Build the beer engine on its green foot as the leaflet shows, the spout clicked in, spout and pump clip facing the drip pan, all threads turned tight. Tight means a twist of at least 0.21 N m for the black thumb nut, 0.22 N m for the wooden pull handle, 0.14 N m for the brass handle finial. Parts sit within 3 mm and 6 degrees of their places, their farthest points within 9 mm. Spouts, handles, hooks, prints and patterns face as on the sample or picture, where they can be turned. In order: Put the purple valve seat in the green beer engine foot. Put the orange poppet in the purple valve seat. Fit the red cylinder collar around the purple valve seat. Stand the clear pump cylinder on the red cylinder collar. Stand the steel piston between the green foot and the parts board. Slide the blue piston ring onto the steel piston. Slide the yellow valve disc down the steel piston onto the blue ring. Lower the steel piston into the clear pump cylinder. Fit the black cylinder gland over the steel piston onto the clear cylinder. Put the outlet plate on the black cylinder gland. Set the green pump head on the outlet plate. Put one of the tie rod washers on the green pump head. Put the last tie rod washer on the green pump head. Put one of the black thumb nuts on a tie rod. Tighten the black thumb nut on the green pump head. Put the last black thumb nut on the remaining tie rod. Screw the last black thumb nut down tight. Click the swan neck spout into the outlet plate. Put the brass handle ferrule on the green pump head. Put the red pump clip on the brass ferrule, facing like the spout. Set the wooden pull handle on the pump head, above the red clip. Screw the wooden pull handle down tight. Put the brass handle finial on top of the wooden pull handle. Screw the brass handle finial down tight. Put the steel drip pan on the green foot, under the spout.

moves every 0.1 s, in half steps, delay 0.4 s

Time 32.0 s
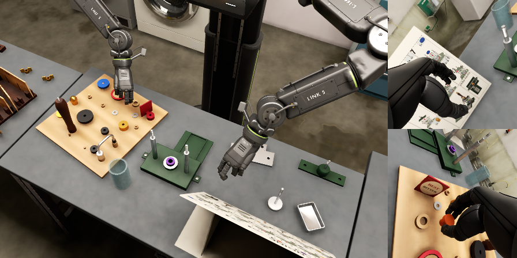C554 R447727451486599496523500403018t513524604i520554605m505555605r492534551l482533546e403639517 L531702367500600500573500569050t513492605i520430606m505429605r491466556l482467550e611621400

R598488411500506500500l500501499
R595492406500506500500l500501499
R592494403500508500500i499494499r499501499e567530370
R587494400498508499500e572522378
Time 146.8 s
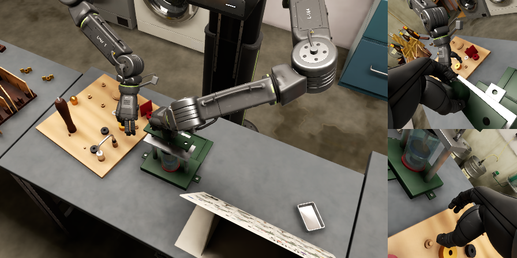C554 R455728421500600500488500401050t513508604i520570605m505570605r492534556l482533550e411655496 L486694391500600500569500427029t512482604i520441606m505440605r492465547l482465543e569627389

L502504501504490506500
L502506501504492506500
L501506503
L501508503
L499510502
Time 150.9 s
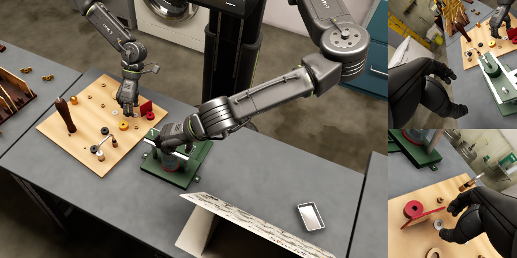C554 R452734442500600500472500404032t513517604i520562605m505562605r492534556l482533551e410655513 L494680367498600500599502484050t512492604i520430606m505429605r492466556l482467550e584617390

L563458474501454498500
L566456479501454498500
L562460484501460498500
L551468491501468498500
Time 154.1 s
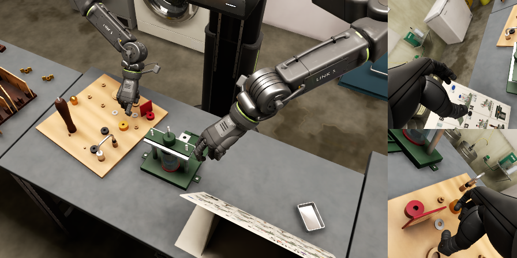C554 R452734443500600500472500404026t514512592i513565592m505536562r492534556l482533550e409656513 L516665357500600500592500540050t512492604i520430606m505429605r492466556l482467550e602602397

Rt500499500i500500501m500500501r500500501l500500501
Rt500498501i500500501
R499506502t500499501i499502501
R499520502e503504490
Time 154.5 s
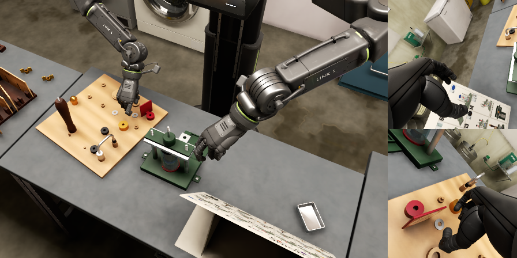C554 R452734443500600500472500404020t513517590i514561591m505537560r492534554l482533548e409656513 L516665357500600500592500540050t512492604i520430606m505429605r492466556l482467550e602602397

R500536500i500501500
R502546501
R502544501
R501534503
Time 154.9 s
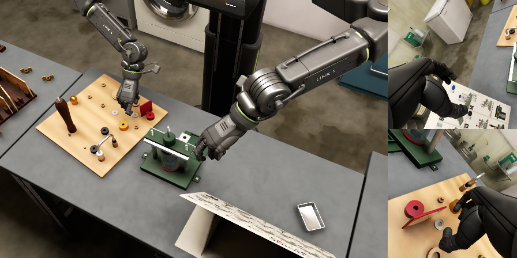C554 R452734443500600500472500404021t513516591i514562592m505536562r492534555l482533550e410656512 L516665357500600500592500540050t512492604i520430606m505429605r492466556l482467550e602602397

R499520502
hold
hold
hold
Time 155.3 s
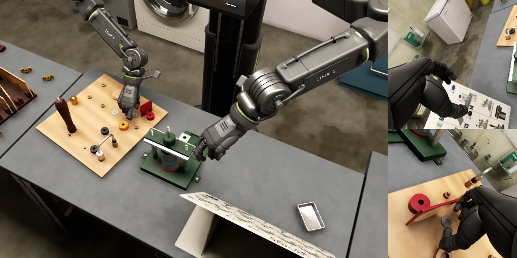C554 R452741442500600500472500404021t513516591i514562591m505536562r492534555l482533550e411659511 L516665357500600500592500540050t512492604i520430606m505429605r492466556l482467550e602602397

Rt500505500i500495500 L499498502
hold
hold
Rt500502500i500496501
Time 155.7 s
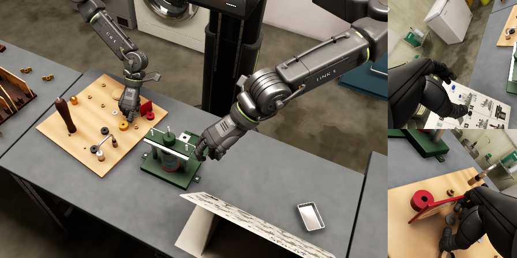C554 R452743442500600500472500404020t514516591i514562591m505536562r492534555l482533550e412660511 L516665357500600500592500540050t512492604i520430606m505429605r492466556l482467550e602602397

Rt500502500i500496501
Ri501495501
Rt501503500i501495500
Rt501503500i501495500
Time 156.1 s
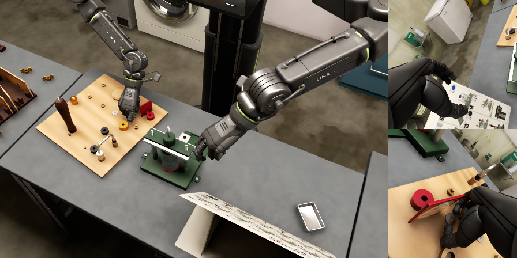C554 R452743442500600500472500404013t514521591i514557591m505536562r492534555l482533550e412660511 L516665357500600500592500540050t512492604i520430606m505429605r492466556l482467550e602602397

Rt500501500i500499500
Rt500501499i500498499m500500499
Rt500503498i500496498m500500497r500500497l500500498
hold
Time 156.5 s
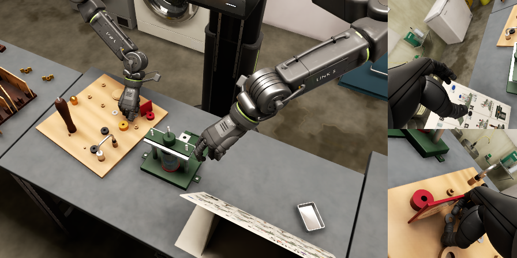C554 R452743442500600500472500404008t514523591i515552592m505536562r492534555l482533550e412660511 L516665357500600500592500540050t512492604i520430606m505429605r492466556l482467550e602602397

R501494503t501504499i501495499m500500497
R501484503t500504499m500500497r500500498l501500498
R503460497i501495498r500500498
R505432491500498500500t500504498m500500497r500500498l501500498
R511408480500494500500e478460489
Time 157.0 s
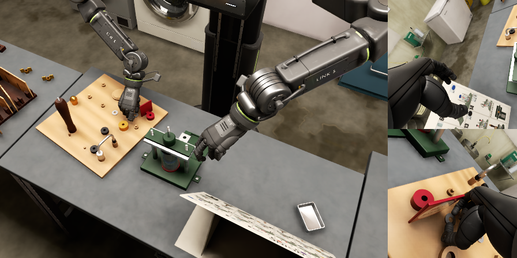C554 R452743443500600500472500404008t514524590i515552591m505537559r492534553l482533548e412660511 L516665357500600500592500540050t512492604i520430606m505429605r492466556l482467550e602602397

R518392464500492500500r500501498l500500498
R528392444500488500500
R539402424500482500500
R546412410500478500500
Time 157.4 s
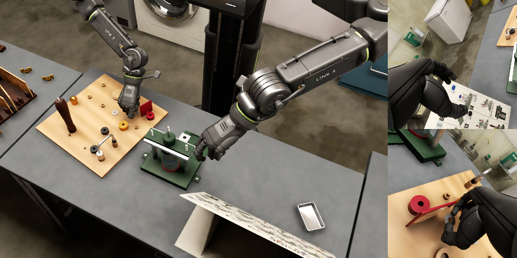C554 R452738442500600500472500404008t514524591i515552592m505537556r492533551l483533546e411658511 L516665357500600500592500540050t512492604i520430606m505429605r492466556l482467550e602602397

R549418400500476500500
R551420399500476500500m500501499r499501499l500501500e516476398
R551422399500478500500e520472397 Le501508498
R551428399498478499500e526470399
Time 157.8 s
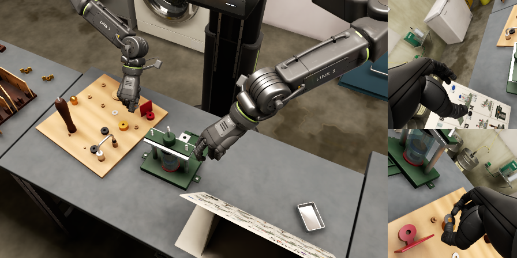C554 R456720433500600500479500402008t514524591i515552592m505537555r492534549l482533544e408652505 L516665357500600500592500540050t512492604i520430606m505429605r492466556l482467550e602602397

R549440398498478499500
R543464411498480499500
R533496437498484499500
R520514464
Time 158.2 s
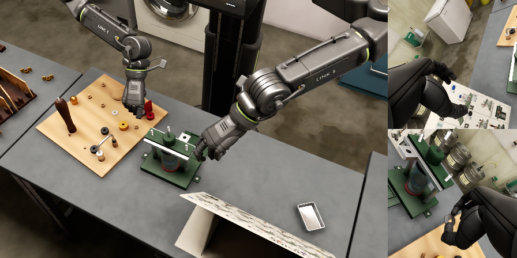C554 R465706415500600500492500400008t514524591i515552592m505537554r491535549l482534544e410649488 L516665357500600500592500540050t512492604i520430606m505429605r492466556l482467550e602602397

R509514486
hold
R499502502500500500500
hold
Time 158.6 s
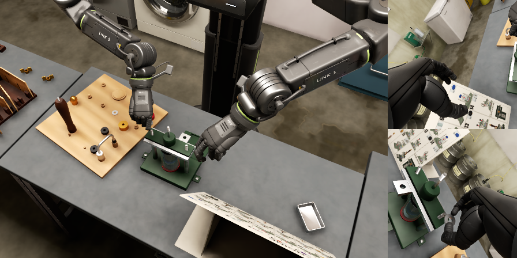C554 R473700399500600500505500400008t514524591i515552592m505538554r491535548l482534544e417646473 L516665357500600500592500540050t512492604i520430606m505429605r492466556l482467550e603603397

hold
R500502500
R501502498
R500506500
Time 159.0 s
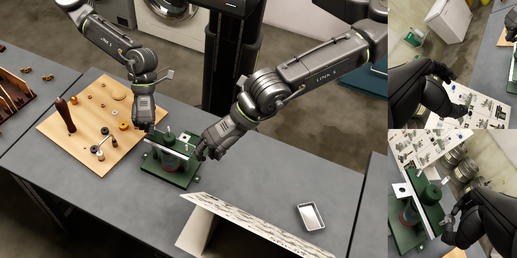C554 R474701397500600500506500400008t514524591i515552592m505538554r491535548l482534544e417647473 L516665357500600500592500540050t512492604i520430606m505429605r492466556l482467550e603603397

R499506502
R499508502
R499508502
R499510502
R499510502
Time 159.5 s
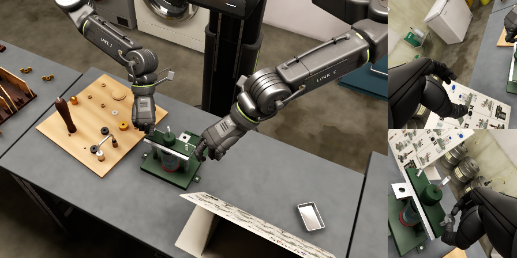C554 R474702397500600500506500400008t514524591i515552592m505538554r491535548l482534544e418647472 L516665357500600500592500540050t512492604i520430606m505429605r492466556l482467550e603603397

R499508502
hold
hold
hold
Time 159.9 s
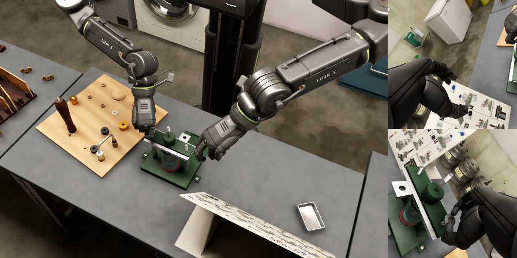C554 R474703397500600500506500400008t514524591i515552592m505538554r491535548l482534544e418648472 L516665357500600500592500540050t512492604i520430606m505429605r492466556l482467550e603603397

R501506503
R501514503
R501518503
R499514502t500503499i501496498
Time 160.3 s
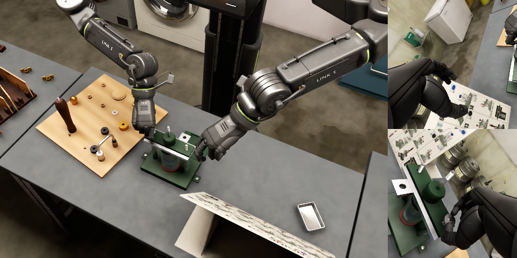C554 R474705397500600500506500400008t514524591i515552592m505538554r491535548l482534544e418649473 L516665357500600500592500540050t512492604i520430606m505429605r492466556l482467550e603603397

Rt500501499i500499499
Rt500499500i500501500
Rt500498500i500502500
Rt500497500i500502500
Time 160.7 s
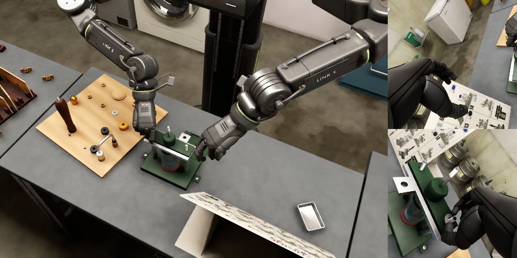C554 R474707397500600500506500400008t514524591i515552592m505538554r491535548l482534544e419650473 L516665357500600500592500540050t512492604i520430606m505429605r492466556l482467550e603603397

Rt499493501i499508500m500499503r500500501l500500501
Rt499495500m500499506r500500503l500500503
Rm500499506r500499503l500499502
Rt500500499m500500504r500500502l500500501
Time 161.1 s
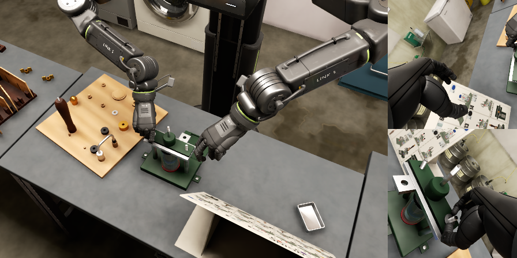C554 R474708397500600500506500400011t514522591i515554592m505538554r491535548l482534544e419650473 L516665357500600500592500540050t512492604i520430606m505429605r492466556l482467550e603603397

Rm500500503r500500502l500500501
R499496504
R496478507r500500502l500500501
R491458514t500499500i499501500l501500501
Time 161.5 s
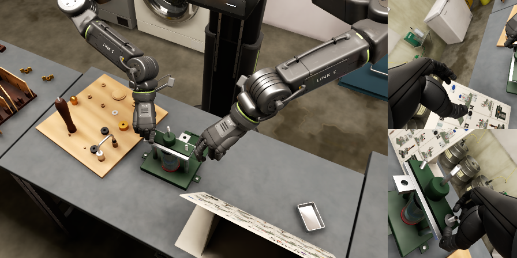C554 R474708397500600500506500400019t513517591i514561592m505536560r491535551l482533547e419650473 L516665357500600500592500540050t512492604i520430606m505429605r492466556l482467550e603603397

R475452532500502500500r500500502l501500501e469468526
R458462554500506500500l500500501
R440498575500508500500l500500501
R430532587500508500500r500499501
R427558592500508500500
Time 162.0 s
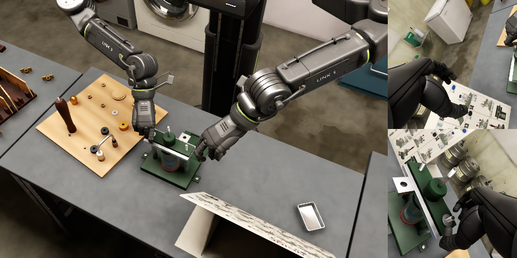C554 R473705397500600500506500400019t514517590i514561592m505536562r491535553l481534548e418649473 L516665357500600500592500540050t512492604i520430606m505429605r492466556l482467550e603603397

R425566591500510500500l501500501
R427570592502510501500e474498601
R427570592502510501500
R427570592500508500500l500499500
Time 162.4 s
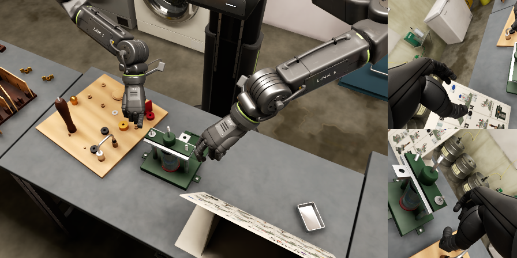C554 R463704410500600499502499400020t514516590i514562592m505536562r491534555l482533549e409647490 L516665357500600500592500540050t512492604i520430606m505429605r492466556l482467550e603603397

R427568592500510500500
R427568592500510500500
R432568588500508500500
R445562568500506500500
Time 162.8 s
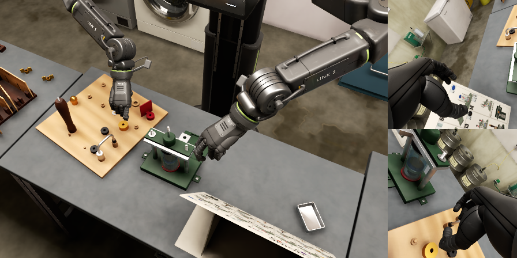C554 R451715424500600500497500400020t514516590i514562592m505536562r491534556l482533550e406647503 L516665357500600500592500540050t512492604i520430606m505429605r492466556l482467550e603603397

R463552549502504501500
R481532527
hold
hold
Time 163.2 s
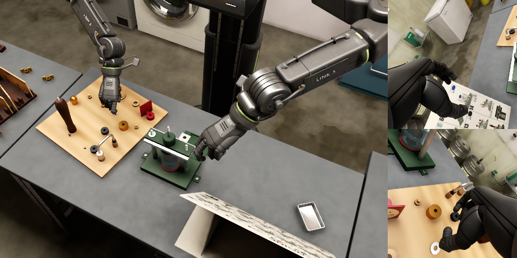C554 R438727439500600499491499400020t514516590i514562592m505536562r491534556l482532550e405645518 L516665357500600500592500540050t512492604i520430606m505429605r492466556l482467550e603603397

hold
hold
R500502500
R501514498
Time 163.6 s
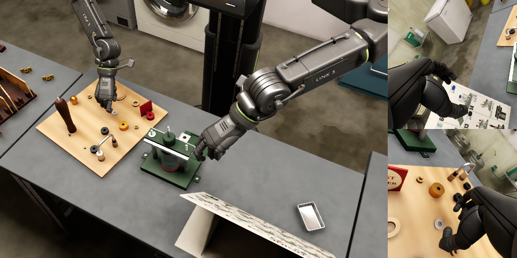C554 R433734445500600500489500401020t514516590i514562592m505536562r491534556l482532550e406646522 L516665357500600500592500540050t512492604i520430606m505429605r492466556l482467550e603603397

R503528499
R502542501
R501546503e509526484
R501540503e507520485
R501528503
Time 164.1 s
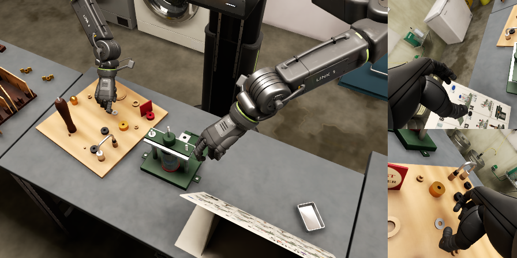C554 R433736445500600500489500401020t514516590i514562592m505536562r491534556l482532550e406647521 L516665357500600500592500540050t512492604i520430606m505429605r492466556l482467550e603603397

hold
hold
Ri500501500
Rt500503500i500497500
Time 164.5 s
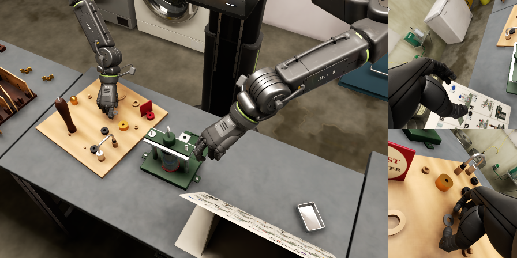C554 R433742445500600500489500401020t514516590i514562592m505536562r491534556l482532550e407650519 L516665357500600500592500540050t512492604i520430606m505429605r492466556l482467550e603603397

Rt501505500i501495500
hold
Ri500496501
Rt500502500i500496501
Rt500502500i500496501
